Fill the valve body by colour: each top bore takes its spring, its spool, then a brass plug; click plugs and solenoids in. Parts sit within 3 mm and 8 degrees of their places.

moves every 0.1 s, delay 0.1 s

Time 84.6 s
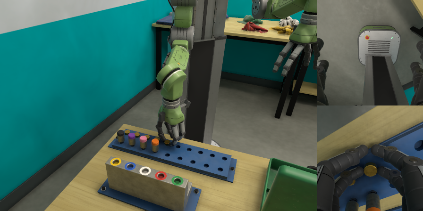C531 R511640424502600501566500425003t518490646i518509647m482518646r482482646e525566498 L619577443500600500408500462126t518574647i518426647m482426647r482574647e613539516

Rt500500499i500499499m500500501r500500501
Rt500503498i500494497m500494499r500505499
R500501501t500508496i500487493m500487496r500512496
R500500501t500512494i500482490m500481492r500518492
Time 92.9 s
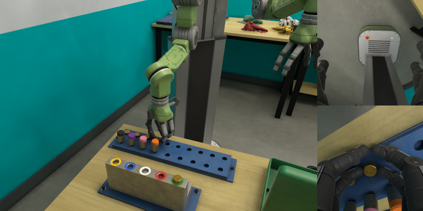C531 R501640428501600501566500425002t518492646i518510646m482518646r482481646e528565498 L619577443500600500408500462126t518574647i518426647m482426647r482574647e613539516

Rt500501499i500499499m500499500r500501500
R500502502500499500500t500504497i500493496m500493498r500507498
R500501502500498500500t500502498i500496497m500496499r500504499
Rt500502499
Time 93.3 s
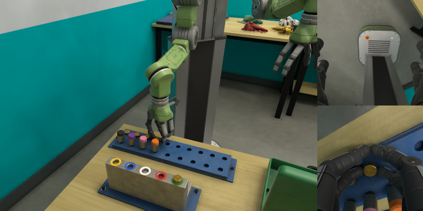C531 R501640428501600501567500425000t518494646i518508647m482518646r482481646e528565498 L619577443500600500408500462126t518574647i518426647m482426647r482574647e613539516

R500499501i500497499
R500498501
R500497501
R500495501
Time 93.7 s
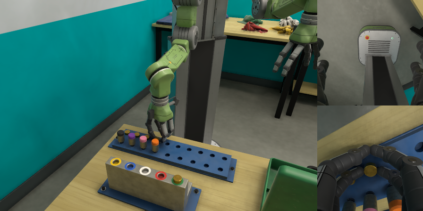C531 R501640428501600501568500427000t518494646i518507646m482518646r482482646e528565499 L619577443500600500408500462126t518574647i518426647m482426647r482574647e613539516

R500492501
R500482500
R500471499
R501461491i500496499m500499500
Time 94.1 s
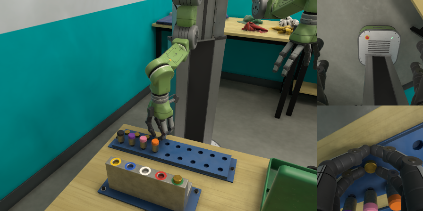C531 R501636428501600501568500427000t518494646i518507646m482515645r482484645e528565499 L619577443500600500408500462126t518574647i518426647m482426647r482574647e613539516

R501457481t500500501i500499501m500501502r500499502
R502465466t500502501i500497501m500498502r500502502
R502476453m500497501
R503484446m500495500r500505500
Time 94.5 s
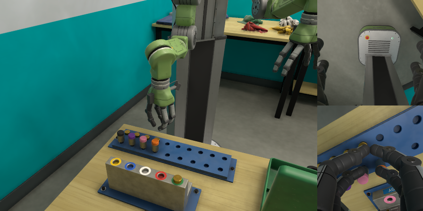C531 R501622423501600501568500427000t518493647i518507647m482515646r482484646e525565493 L619577443500600500408500462126t518574647i518426647m482426647r482574647e613539516

R503488445i500497499m500494500r500506500
R503489446500500499500m500494500r500506500
R503489446m500494500r500506500
R503488446t500503499m500497500
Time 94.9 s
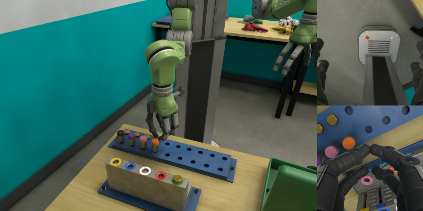C531 R502615398501600502568501427000t518494648i518507648m482509647r482490647e519564471 L619577443500600500408500462126t518574647i518426647m482426647r482574647e613539516

R503489447t500506497i500492496m500495497r500505497
R503489448t500505498i500493497m500496498r500504498
R502491450t500505498i500493497m500496498r500504498
R502500464t500505498i500492497m500496498r500504498
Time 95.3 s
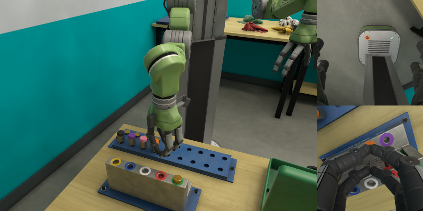C531 R504611375502600502568501427000t518495647i518506647m482506646r482493646e516558449 L619577443500600500408500462126t518574647i518426647m482426647r482574647e613539516

R501509480
R501509494i500493497
Rt500504497
hold
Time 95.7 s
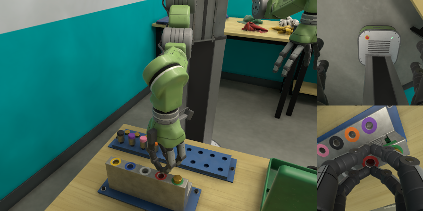C531 R504613364502600502568500427000t518494647i518506647m482506646r482493646e515554439 L619577443500600500408500462126t518574647i518426647m482426647r482574647e613539516

Rt500504498
R500500503t500504498i500494497
R499501515t500499499i500500498m500501499r500499499
R498502530500501500500t500490499i500510499m500509500r500491500
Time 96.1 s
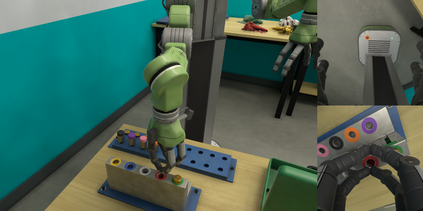C531 R504613364502600501568500427000t518494647i518506647m482506646r482493646e515554440 L619577443500600500408500462126t518574647i518426647m482426647r482574647e613539516

R498503545500502500500t500484500i500516500m500515501r500486501
R498504555500502500500i500515501r500487501
R498505560
R498505560500502500500
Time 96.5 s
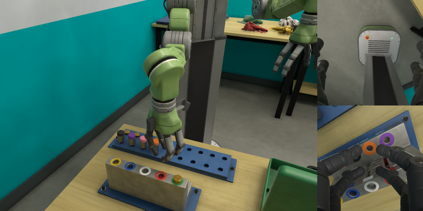C531 R503614377502600501567500425019t518482646i518516646m482516646r482484646e516561455 L619577443500600500408500462126t518574647i518426647m482426647r482574647e613539516

R497506559i500501500
R497506558501502500500
R497506558t500501500i500499500
R497508558501502500500
